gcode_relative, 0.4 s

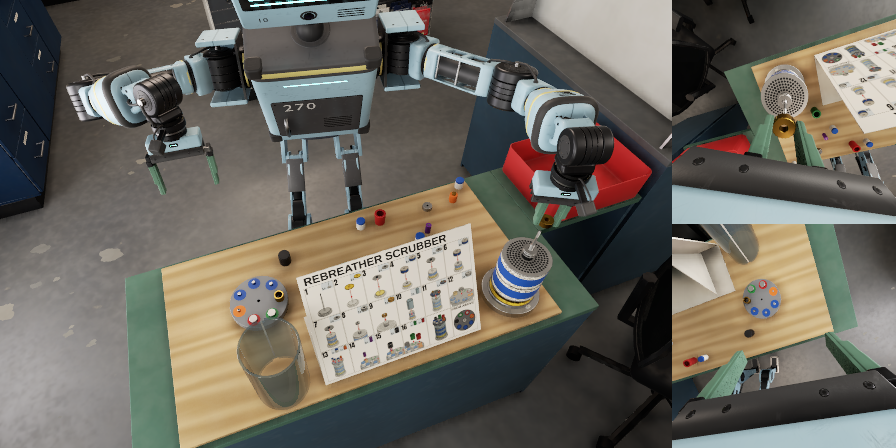R 455 -309 375, 25 3 -97, 14 -99 0, 110. L 624 469 328, 0 1 -100, -27 -96 0, 29. Base. Camera 1186 -2 1084, -63 2 -78, 9 100 -5

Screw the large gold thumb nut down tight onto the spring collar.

T2 G91 G1 X-0.9 Y-0.1 Z-48.8 A0.0 B0.0 C0.0 S20.1
